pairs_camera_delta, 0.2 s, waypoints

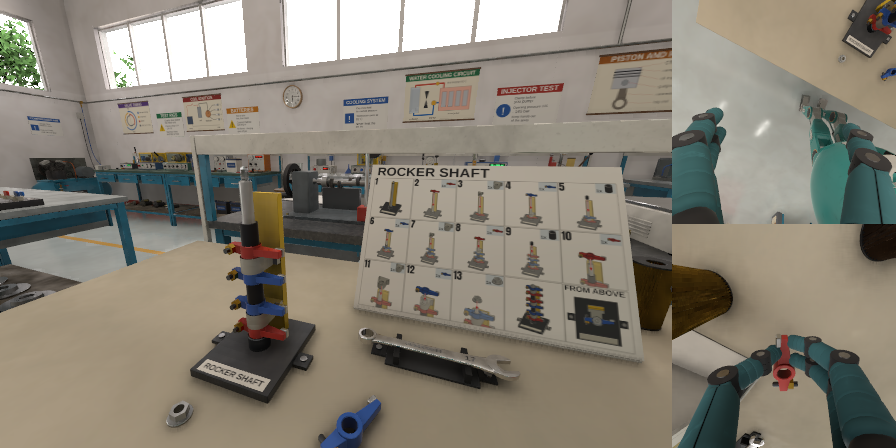R 508 141 331, -7 97 23, 33 24 -91, 5, tips 0 -11 145, 12 11 146, -12 12 147. L -366 -85 83, -1 97 26, 100 -1 7, 126, tips 0 75 145, 12 -74 147, -12 -74 147. Base. Head 5 15. Camera 283, 0 -97 -26

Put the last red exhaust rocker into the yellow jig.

R: position x=-80 y=-55 z=-25 rotation rx=+3.3 ry=-36.8 rz=-8.7 grip=-5 thumb thumb_x=+0 thumb_y=+29 thumb_z=-17 index index_x=+0 index_y=-22 index_z=-11 middle middle_x=+0 middle_y=-25 middle_z=-13 | L: position x=-1 y=+0 z=-1 | base forward=+0 left=+0 turn_left=+0.0
